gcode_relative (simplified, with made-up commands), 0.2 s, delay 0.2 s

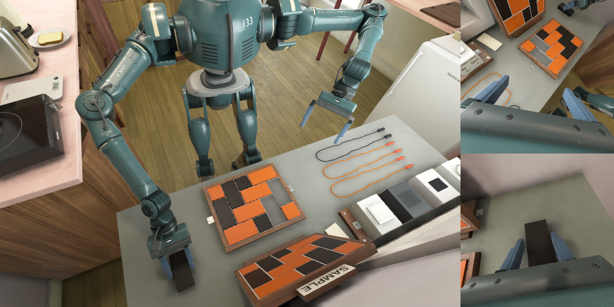R 686 -283 30, 70 11 -71, 15 -99 0, 54. L 421 238 189, 40 -50 -77, -78 -62 0, 110. Base. Camera 807 -175 739, -55 15 -82, 25 97 1

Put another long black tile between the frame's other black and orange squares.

T1 G91 G1 X0.2 Y0.5 Z2.5 A0.0 B0.0 C0.0 S40.5
T2 G91 G1 X0.0 Y0.0 Z0.0 A0.0 B0.0 C0.0 S110.0
